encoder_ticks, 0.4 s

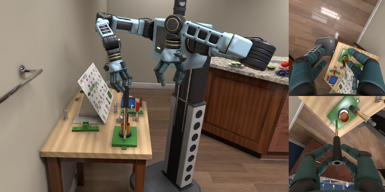R joints 99 22 -104 102 -70 59 53, 393 56 1067, -14 37 -92, -94 -34 1, 18, tips 19 -17 131, 19 17 131, -19 18 131, -19 -18 131. L joints 90 86 -69 140 -73 104 46, 303 279 1166, -1 0 -100, 98 -18 -1, 54, tips 18 35 131, 19 -35 131, -19 -36 131, -19 35 131. Torso joints 811. Base. Camera 868 944 1455, -52 -76 -39, -84 54 6
3171,2294,861,3203,1251,2715,2654,18,19,-17,131,19,17,131,-19,18,131,-19,-18,131,3075,3023,1260,3645,1214,3227,2573,54,18,35,131,19,-35,131,-19,-36,131,-19,35,131,811,0,0,2048

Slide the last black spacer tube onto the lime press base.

3080,2263,792,3161,1167,2628,2643,18,19,-18,131,19,17,131,-19,-12,116,-19,11,117,3075,3022,1260,3645,1214,3227,2574,54,18,35,131,19,-35,131,-19,-35,131,-19,35,131,811,0,0,2048
